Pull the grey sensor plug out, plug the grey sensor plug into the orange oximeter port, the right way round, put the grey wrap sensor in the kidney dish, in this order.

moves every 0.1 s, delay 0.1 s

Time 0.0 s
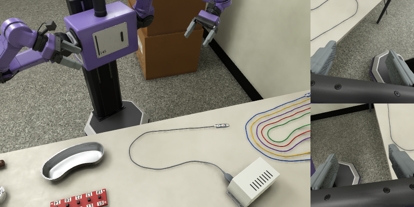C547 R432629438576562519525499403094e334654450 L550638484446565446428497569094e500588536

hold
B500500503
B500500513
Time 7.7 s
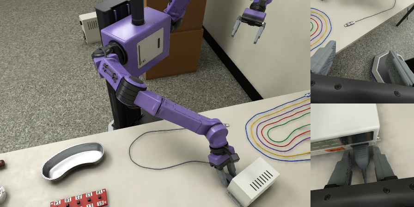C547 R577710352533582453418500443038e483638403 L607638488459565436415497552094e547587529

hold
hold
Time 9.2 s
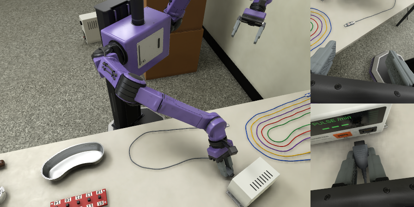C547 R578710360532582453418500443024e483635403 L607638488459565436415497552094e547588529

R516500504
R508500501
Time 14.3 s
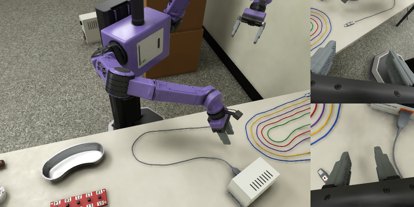C547 R582694392548585477457500409045e474627401 L607638488459565436415497552094e547588529

R498504542500477498500
R497505542500477499500
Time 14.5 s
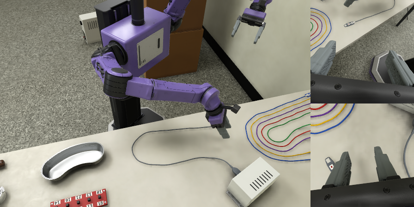C547 R582695400552584484471500404045e472628401 L607638488459565436415497552094e547588529

R497505542500477499500
R498504542500477499500
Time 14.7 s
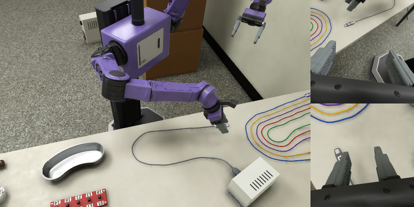C547 R581696407554584491485500401045e471629399 L607638488459565436415497552094e547588529

R498504537500480499500
R499503523
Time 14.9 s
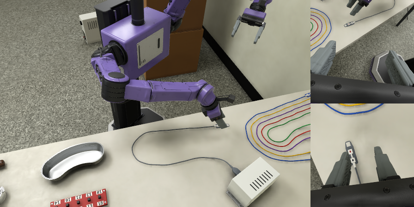C547 R581696415555583499499500400045e471630399 L607638488459565436415497552094e547588529

R499502510501495500500
hold
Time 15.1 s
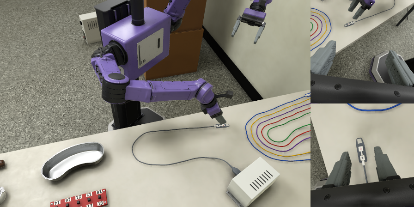C547 R581697420556583504509499400045e471631399 L607638488459565436415497552094e547588529

hold
hold
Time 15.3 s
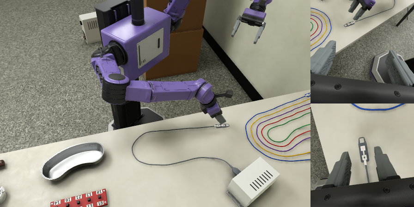C547 R581697420555583505510500400045e471632399 L607638488459565436415497552094e547588529

R505511501500500500497
R510523502500500500493
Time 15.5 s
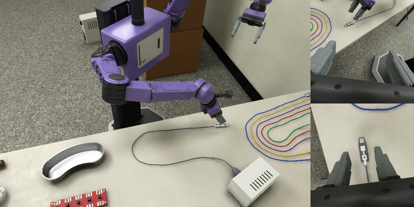C547 R581697420555583506510500400045e471632399 L607638488459565436415497552094e547588529

R513532502e516516502
R512531501
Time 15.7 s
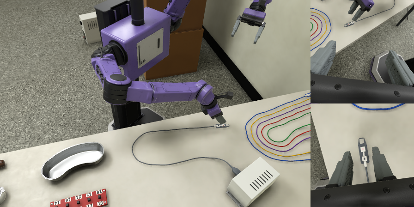C547 R582700421555583506510500400038e473633399 L607638488459565436415498552094e547588529

R509526501
R505520501
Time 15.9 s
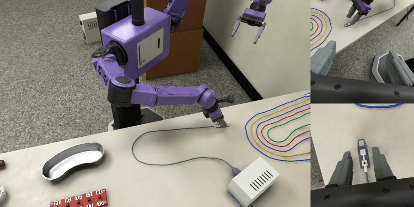C547 R585706421555583506510500400038e476636399 L607638488459565436415497552094e547588529

R502511501
R500505500
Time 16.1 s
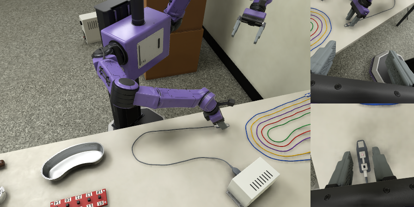C547 R586710421555583506510500400038e478638400 L607638488459565436415497552094e547588529

hold
R500500500500500499462
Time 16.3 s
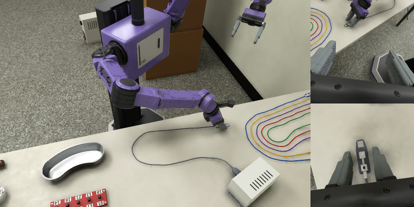C547 R586712421555583506510500400038e478638400 L607638488459565436415497552094e547588529

hold
hold
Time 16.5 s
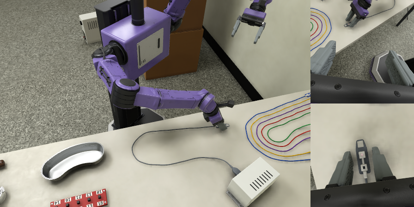C547 R586712421556583506510500400024e478639400 L607638488459565436415497552094e547588529

hold
hold
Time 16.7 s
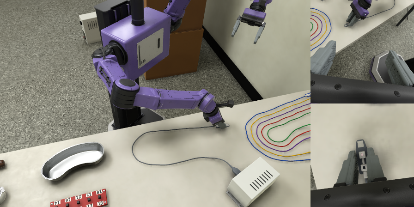C547 R586712421556583506510500400020e478639400 L607638488459565436415497552094e547588529

hold
R499489499500503500500
R497477498500507500500
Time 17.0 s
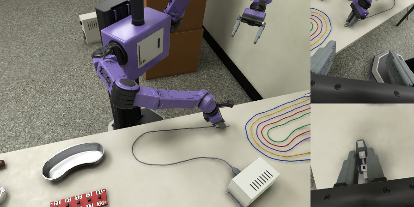C547 R586712421556583506510500400020e478639400 L607638488459565436415497552094e547588529

R491462493500513500500e488475501
R484455489500518501500e483469502
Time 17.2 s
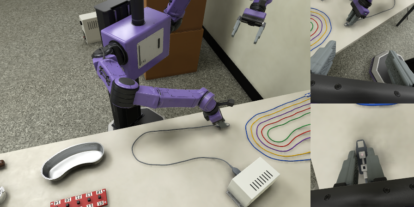C547 R586708421556582504506500400020e477636400 L607638488459565436415497552094e547588529

R475454483500522501500e476468501
R468458480500523501500e471468502
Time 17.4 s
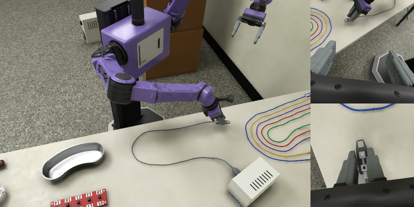C547 R583701419556583498496500400020e474631400 L607638488459565436415497552094e547588529

R461465477500524500500e465474500
R456471475500524500500e462479500
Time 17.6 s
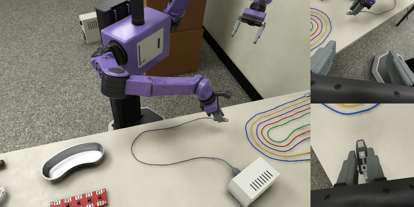C547 R578693416555583490482500402020e469625400 L607638488459565436415497552094e547588529

R452477475500524501500e460484500
R450481474500524501500
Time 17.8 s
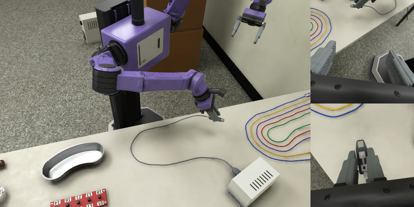C547 R570687412554582482468501405020e462621400 L607638488459565436415497552094e547588529

R449485475500524501500
R448487475500524501500
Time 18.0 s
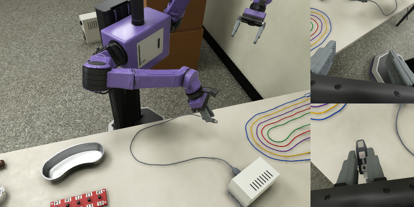C547 R562683407551582475455501411020e455619400 L607638488459565436415497552094e547588529

R446490476500524501500e460499502
R445492477500524501500
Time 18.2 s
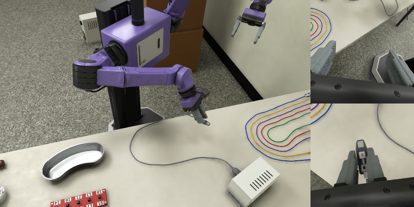C547 R552681403547582468442501419020e447617401 L607638488459565436415497552094e547588529

R444494478500524501500
R444495479500523502500
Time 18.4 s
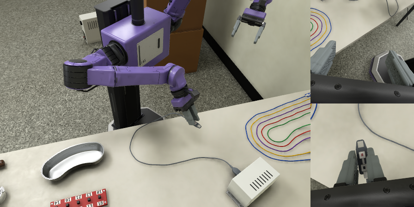C547 R543679398542582461431501428020e439618401 L607638488459565436415497552094e547588529

R444496480500524502500
R444498480500524502500e462522502
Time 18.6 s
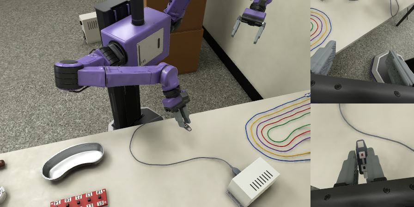C547 R533678395536582456421501438020e432620402 L607638488459565436415497552094e547588529

R443499481500524501500e463535500
R442500482500524501500e464545500
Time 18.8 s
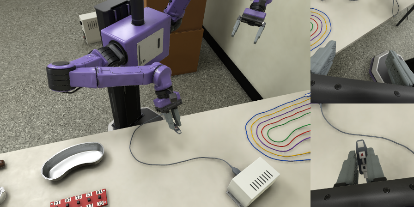C547 R523677391529583451413501450020e425623403 L607638488459565436415497552094e547588529

R442500483500524501500e467550502
R442501484500524501500e470551506
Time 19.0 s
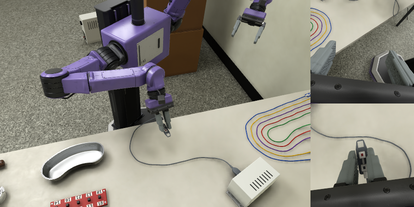C547 R513677388522583448407501463020e418631403 L607638488459565436415497552094e547588529

R441502484500524502500
R442503485500524502500
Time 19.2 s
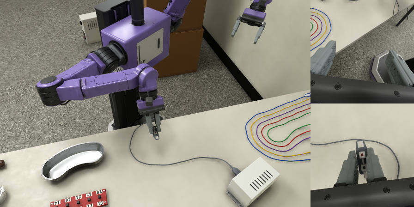C547 R502677385514583446403502477020e412641403 L607638488459565436415497552094e547588529

R441504486500524502500e476544517
R441504487500524501500e477540521
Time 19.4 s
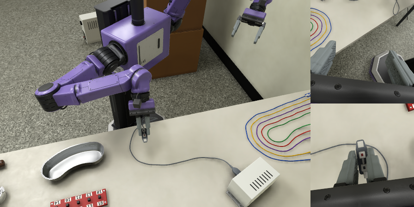C547 R492678383506583444400501491020e407651406 L607638488459565436415497552094e547588529

R440505488500525501500
R441505489500525501500
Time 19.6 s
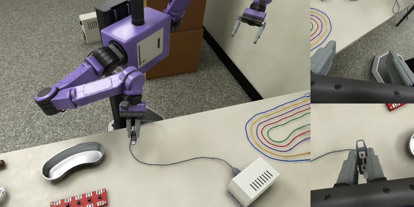C547 R482678380498583444400501506020e403658410 L607638488459565436415497552094e547587529

R441506489500524502500e475512528
R441507490501524502500e471501531
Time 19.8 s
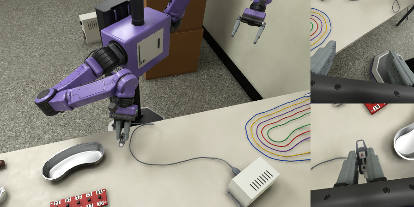C547 R471679378490583445402502521020e399665414 L607638488459565436415497552094e547588529

R440508492501524502500e470494534
R440508493500524501500e472492536
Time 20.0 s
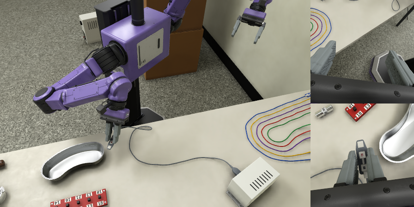C547 R461680377482583447406501534020e394666420 L607638488459565436415497552094e547588529

R440510494500524501500e475489536
R441512494500524501500e478486535
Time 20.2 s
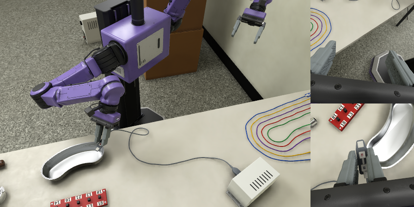C547 R450682376474583451412501548020e389665426 L607638488459565436415497552094e547588529

R442514495500524501500e479484535
R444516495500523501500e484489531
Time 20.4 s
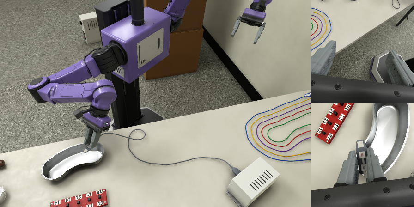C547 R440684375467583455420501560020e385663433 L607638488459565436415497552094e547588529

R449519496500523501500e489495524
R457520497500522500500
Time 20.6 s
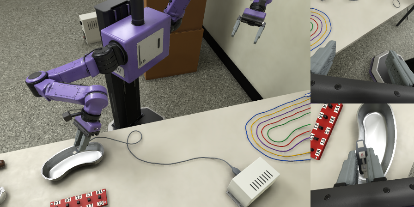C547 R429687374461583461430501571020e382660439 L607638488459565436415497552094e547588529

R473515498500516500500
hold
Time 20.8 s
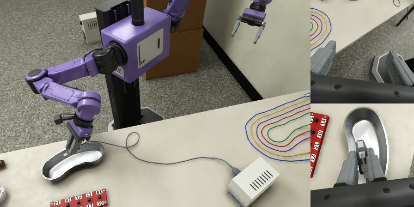C547 R421690373455583467441500580020e381660442 L607638488459565436415497552094e547588529

R497502500
R500500501
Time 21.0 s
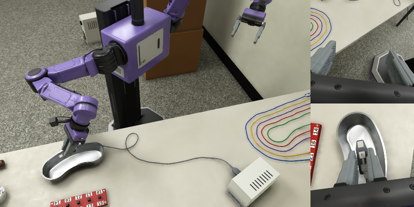C547 R418692373453583470446500584020e380660443 L607638488459565436415497552094e547588529

hold
hold
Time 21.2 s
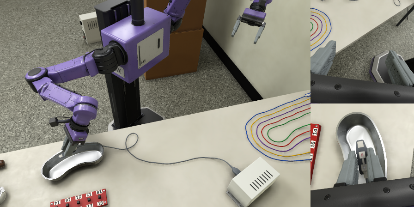C547 R418692373453583470446500584020e380660443 L607638488459565436415497552094e547588529

hold
R498516498
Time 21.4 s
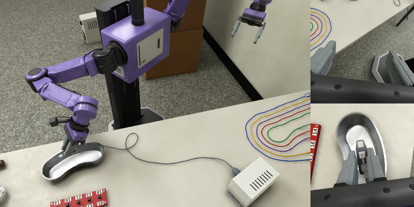C547 R418692373453583470446500584020e380660443 L607638488459565436415497552094e547588529

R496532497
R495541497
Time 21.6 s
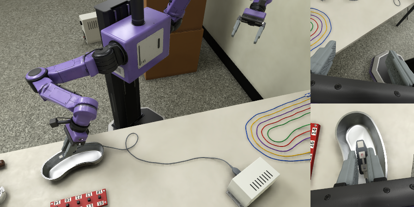C547 R418695373453583470446500584020e380661443 L607638488459565436415497552094e547588529

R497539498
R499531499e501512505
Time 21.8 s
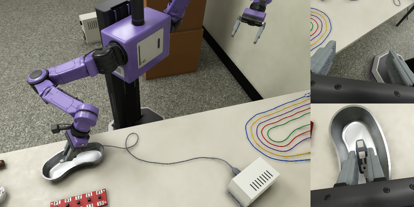C547 R416703372453583470446500584020e380664444 L607638488459565436415497552094e547588529

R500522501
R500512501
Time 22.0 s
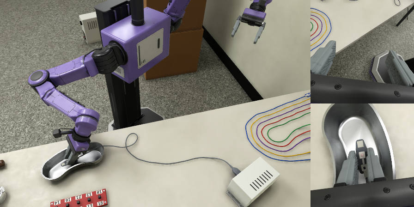C547 R416708372453583470446500584020e381666445 L607638488459565436415497552094e547588529

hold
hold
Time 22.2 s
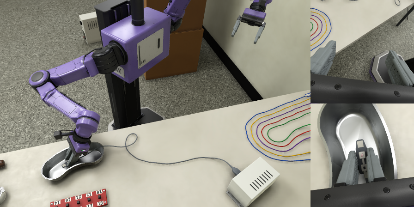C547 R416710372453583470446500584020e381667446 L607638488459565436415497552094e547588529

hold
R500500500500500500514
